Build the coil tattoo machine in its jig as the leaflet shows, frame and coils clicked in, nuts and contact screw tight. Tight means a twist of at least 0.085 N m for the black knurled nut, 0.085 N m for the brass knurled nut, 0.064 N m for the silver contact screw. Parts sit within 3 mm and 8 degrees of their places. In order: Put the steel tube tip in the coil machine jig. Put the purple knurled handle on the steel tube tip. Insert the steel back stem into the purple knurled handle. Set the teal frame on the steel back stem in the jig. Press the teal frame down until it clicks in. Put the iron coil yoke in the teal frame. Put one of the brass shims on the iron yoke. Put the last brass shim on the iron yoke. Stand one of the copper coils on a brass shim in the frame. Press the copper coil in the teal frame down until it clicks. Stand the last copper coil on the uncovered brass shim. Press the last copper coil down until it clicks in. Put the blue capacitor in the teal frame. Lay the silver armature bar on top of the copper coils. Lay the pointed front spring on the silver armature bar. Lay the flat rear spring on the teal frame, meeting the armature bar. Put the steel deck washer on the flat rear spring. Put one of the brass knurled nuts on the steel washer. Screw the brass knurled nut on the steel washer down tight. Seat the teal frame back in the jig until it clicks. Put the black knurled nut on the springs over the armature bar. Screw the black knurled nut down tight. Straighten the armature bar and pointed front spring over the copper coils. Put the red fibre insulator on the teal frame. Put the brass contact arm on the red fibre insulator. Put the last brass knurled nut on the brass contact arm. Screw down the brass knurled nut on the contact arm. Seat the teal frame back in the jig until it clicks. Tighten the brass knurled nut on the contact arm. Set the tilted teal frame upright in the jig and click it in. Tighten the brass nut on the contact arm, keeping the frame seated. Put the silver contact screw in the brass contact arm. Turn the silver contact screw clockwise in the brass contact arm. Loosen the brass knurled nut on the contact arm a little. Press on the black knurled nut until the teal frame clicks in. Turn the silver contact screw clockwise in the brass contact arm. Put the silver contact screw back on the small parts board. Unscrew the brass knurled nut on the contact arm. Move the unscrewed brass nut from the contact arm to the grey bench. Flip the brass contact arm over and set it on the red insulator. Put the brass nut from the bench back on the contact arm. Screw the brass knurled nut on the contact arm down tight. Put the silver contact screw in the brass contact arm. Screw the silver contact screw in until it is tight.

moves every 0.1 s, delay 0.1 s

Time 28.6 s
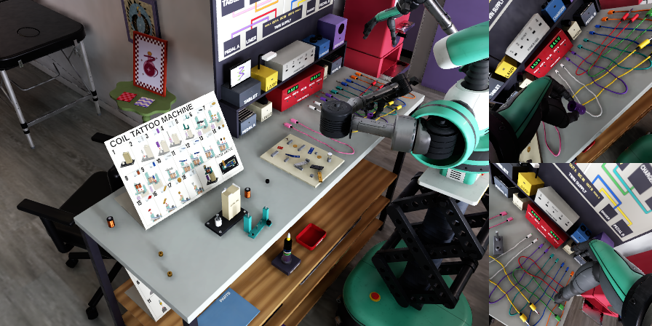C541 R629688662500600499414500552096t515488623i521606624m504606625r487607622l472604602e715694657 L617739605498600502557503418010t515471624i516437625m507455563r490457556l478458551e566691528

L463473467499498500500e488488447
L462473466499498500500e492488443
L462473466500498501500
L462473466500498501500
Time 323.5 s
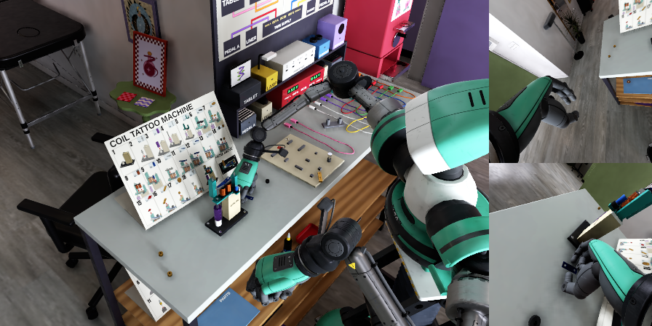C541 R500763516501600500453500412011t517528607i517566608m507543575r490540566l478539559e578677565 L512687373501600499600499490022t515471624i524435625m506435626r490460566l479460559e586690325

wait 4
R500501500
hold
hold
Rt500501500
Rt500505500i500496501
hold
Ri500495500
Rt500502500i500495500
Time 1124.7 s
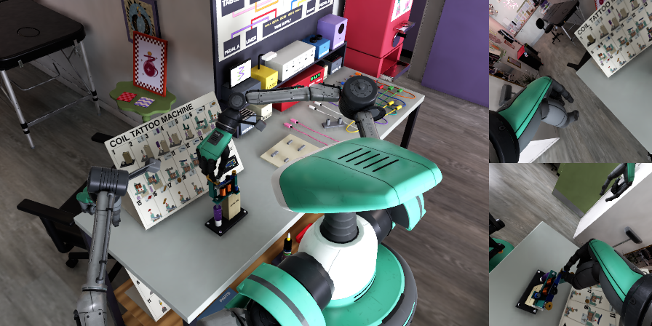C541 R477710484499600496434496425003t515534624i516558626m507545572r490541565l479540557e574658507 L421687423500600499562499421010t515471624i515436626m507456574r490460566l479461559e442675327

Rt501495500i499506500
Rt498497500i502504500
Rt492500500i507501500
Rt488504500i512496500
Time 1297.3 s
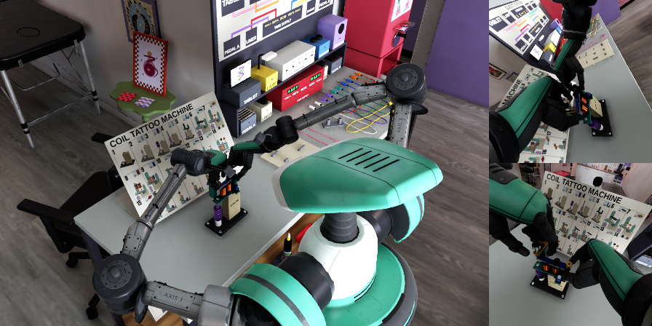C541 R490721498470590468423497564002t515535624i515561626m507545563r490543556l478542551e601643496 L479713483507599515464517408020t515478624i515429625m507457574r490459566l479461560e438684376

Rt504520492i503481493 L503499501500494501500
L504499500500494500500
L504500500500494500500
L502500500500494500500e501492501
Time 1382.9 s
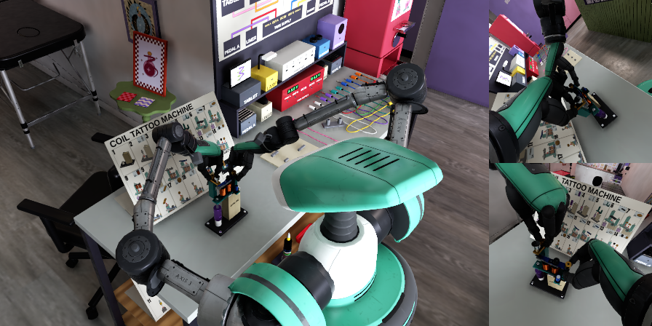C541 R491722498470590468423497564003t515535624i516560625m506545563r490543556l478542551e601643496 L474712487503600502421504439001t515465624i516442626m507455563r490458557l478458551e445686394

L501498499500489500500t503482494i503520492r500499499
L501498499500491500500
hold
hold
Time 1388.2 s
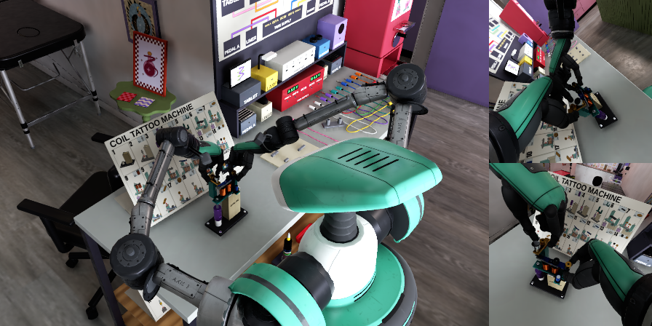C541 R491722498470590468423497564003t515535624i516560625m506545563r490543556l478542551e601643496 L474712487503600502431503427011t515472624i515435625m507457574r490460566l479461559e443684390

L500499500500502500500
L500499500500503500500
L501499500500503500500
L501500499500502500500
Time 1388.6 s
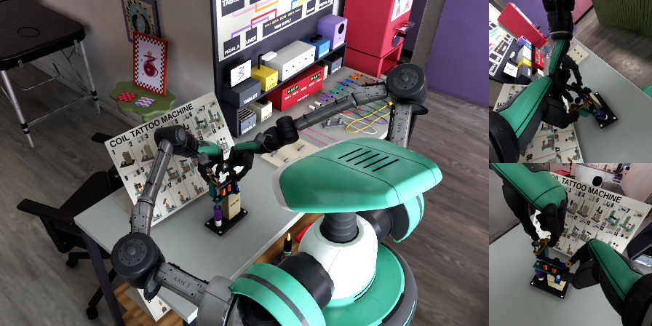C541 R491722498470590468423497564003t515535624i516560625m506545563r490543556l478542551e601643496 L474712487503600502429504430011t515472624i515435625m507457574r490460566l479461559e443685391

L501500499500502500500
L500500499500503500500
hold
L500499500500502500500
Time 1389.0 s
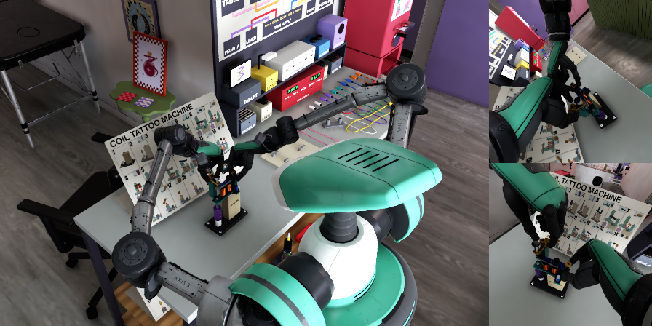C541 R491722498470590468423497564003t515535624i516560625m506545563r490543556l478542551e601643496 L474712487503600502426504432011t515472624i515435625m507457574r490460566l479461559e444685392

L500499500500502500500
L500499500500503500500
hold
L501500499500502500500
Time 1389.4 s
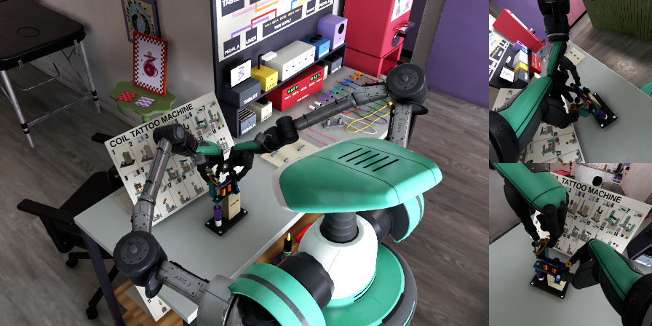C541 R491722498470590468423497564003t515535624i516560625m506545563r490543556l478542551e601643496 L474712487504600502424504435011t515472624i515435625m507457574r490460566l479461559e444685393

L501500499501503501500
L500500500
L500499500500502500500
L500500500500502500500
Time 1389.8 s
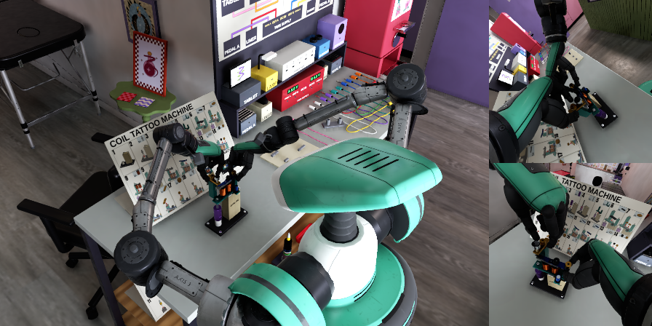C541 R491722498470590468423497564003t515535624i516560625m506545563r490543556l478542551e601643496 L474712487503600502422504437011t515472624i515435625m507457574r490460566l479461559e444685393

L501500499500503500500
L500500499500503500500
L500499500500503500500
L500499500500502500500
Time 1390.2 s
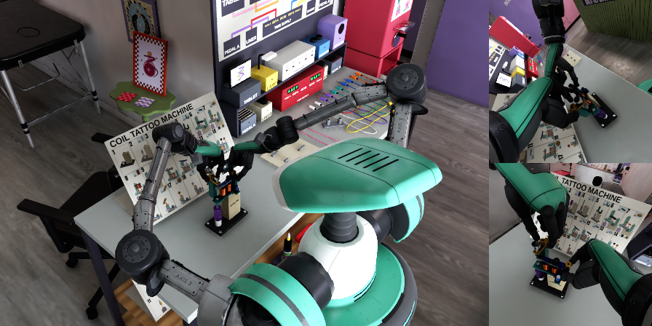C541 R491722498470590468423497564003t515535624i516560625m506545563r490543556l478542551e601643496 L474712487503600502420504440011t515472624i515435625m507457574r490460566l479461559e445686394

hold
hold
Lt500495500i500504500
hold
Li500504500
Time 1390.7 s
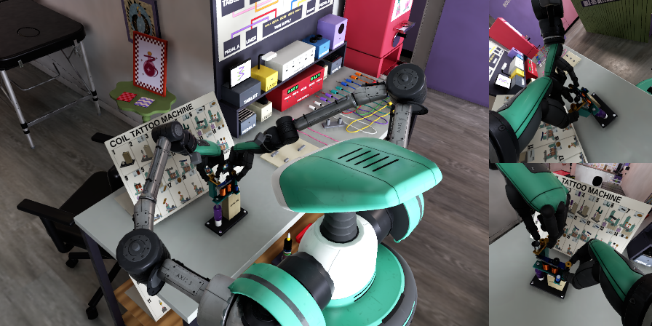C541 R491722498470590468423497564003t515535624i516560625m506545563r490543556l478542551e601643496 L474712487503600502419504441010t515471624i515435625m507457574r490460566l479461559e445686394

Lt500496500i501504500
Lt500496500i501504500
Lt500501500i501504500
Lt500498499i500501499
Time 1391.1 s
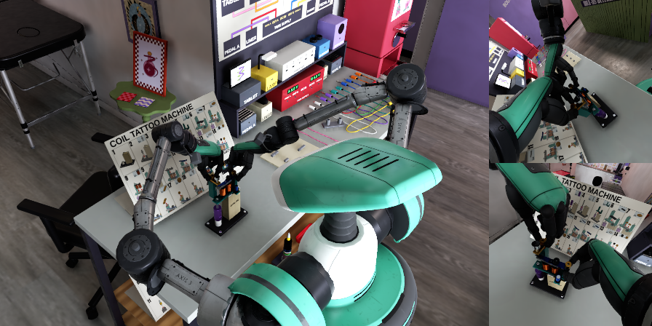C541 R491722498470590468423497564003t515535624i516560625m506545563r490543556l478542551e601643496 L474712487503600502419504441003t515466625i516440626m507457574r490460566l479461559e445686394

L501500499t500494498i500505498m500500499r500499499l500500499
Lt501490497i501508497m500500497r500500497l500500497
hold
Lm500500497r500500497
Lm500500497r500500497l501499498
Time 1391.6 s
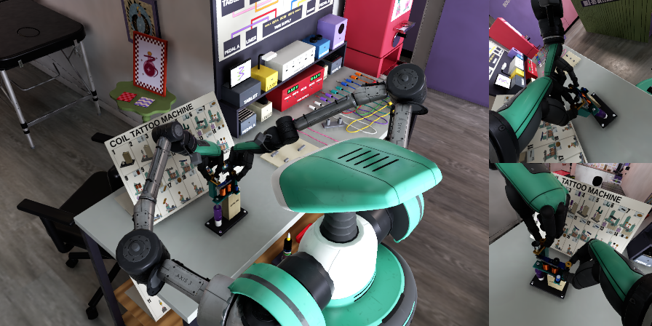C541 R491722498470590468423497564003t515535624i516560625m506545563r490543556l478542551e601643496 L474712487503600502419504441002t515466624i516441625m507457572r490460564l479460557e445686394

Lm500500497r500500497l501499498
Lm500500497r500500497l500499498
hold
Lm500500497r500499497l500500498
hold
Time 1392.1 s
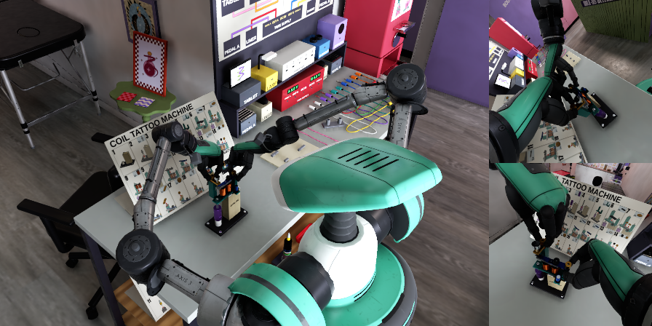C541 R491722498470590468423497564003t515535624i516560625m506545563r490543556l478542551e601643496 L474712487503600502419504441002t515465624i516441625m507456567r491460559l479459554e445686394

Lm500500497l500499498
Lm500500497r499499498l500499498
Lt502488496i502511496m500499498r499499499l500499499
Lt503475490i504524490m500499501r499499500l500500501
Lt506462480i508536479r500499501
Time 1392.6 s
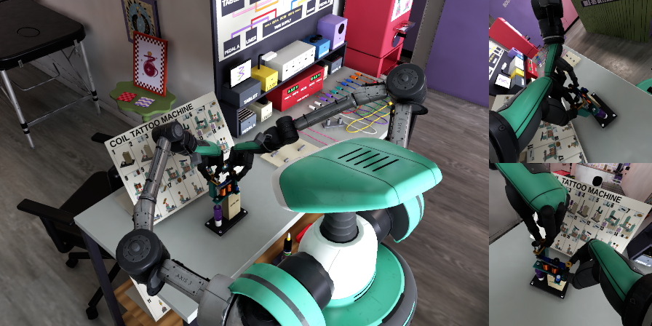C541 R491722498470590468423497564003t515535624i516560625m506545563r490543556l478542551e601643496 L474712487503600502419504441002t515465624i516441625m507456563r490459556l478458551e445686394

Lt507459476i508539475m499500500r500499500l501500500
Lm500500499r500499499l500500499
Lt507459476
Lm500500499l500500499
hold
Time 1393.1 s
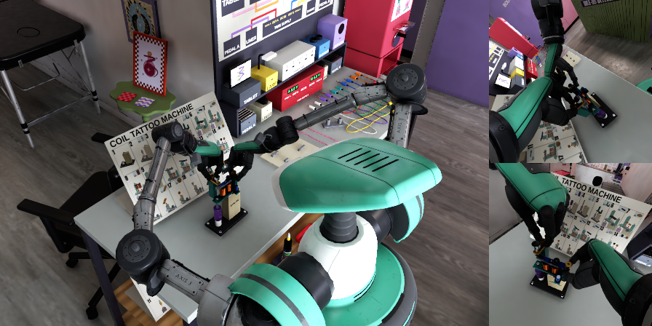C541 R491722498470590468423497564003t515535624i516560625m506545563r490543556l478542551e601643496 L474712487503600502419504441000t515464623i516442625m507455563r490457556l478458551e445686394

hold
L501499499500494500500
L501499500500489500500
L501499500500491500500
hold
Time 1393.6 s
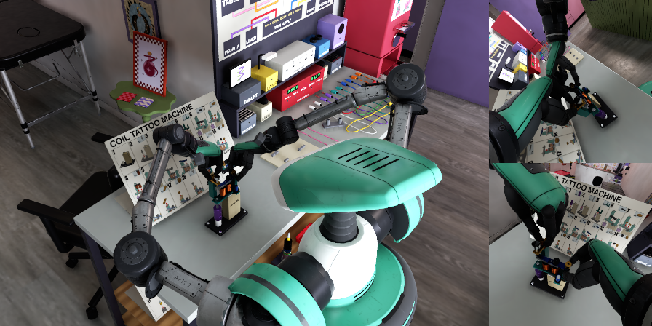C541 R491722498470590468423497564003t515535624i516560625m506545563r490543556l478542551e601643496 L474712487503600502425504434000t514464623i516442625m506455563r490457556l478458551e444686392

hold
L500499500500494500500
L500499500500489500500e496494492
L500499500500490500500
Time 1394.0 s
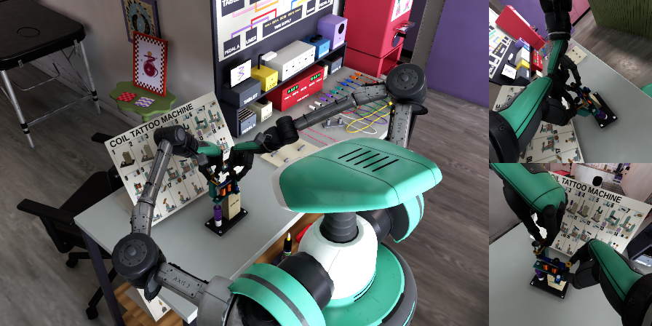C541 R491722498470590468423497564003t515535624i516560625m506545563r490543556l478542551e601643496 L474712487503600502431504428000t513464623i516443625m506455563r490457556l478458551e443685390

hold
L500499500
hold
hold
L500499500501494500500
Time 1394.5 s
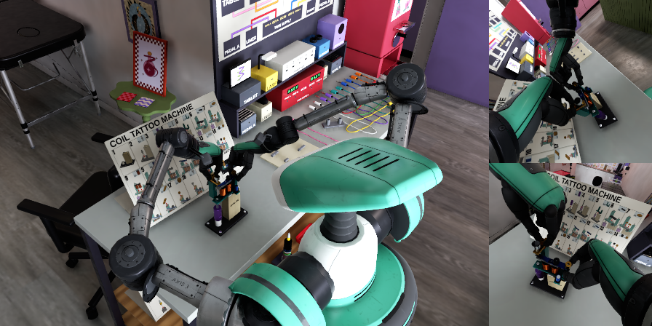C541 R491722498470590468423497564003t515535624i516560625m506545563r490543556l478542551e601643496 L474712487503600502434504425000t512463623i516443625m506455563r490457556l478458551e443684389

L500499500500489500500t511460476
L500499500500490500500
hold
hold
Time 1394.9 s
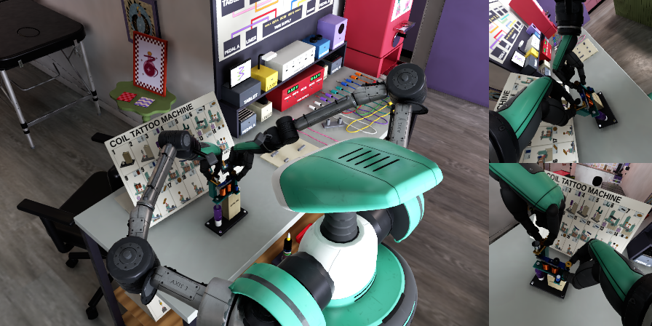C541 R491722498470590468423497564003t515535624i516560625m506545563r490543556l478542551e601643496 L474712487503600503442504419000t511463623i517443625m506455563r490457556l478458551e442684388

Lt513460476
hold
L500499501500497501500
L500499501500491501500
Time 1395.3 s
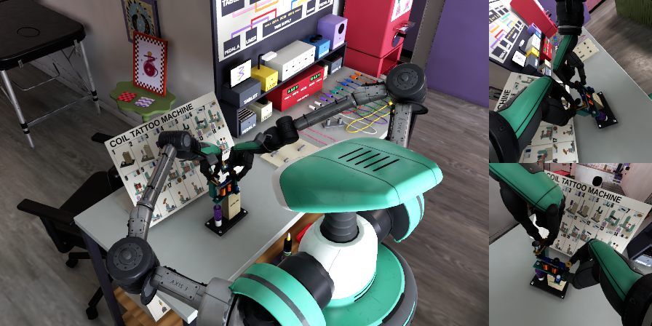C541 R491722498470590468423497564003t515535624i516560625m506545563r490543556l478542551e601643496 L474712487503600503443504418000t513464623i517443625m506455563r490457556l478458551e442683387

L500499500500490500500
L500499500500493500500
hold
hold
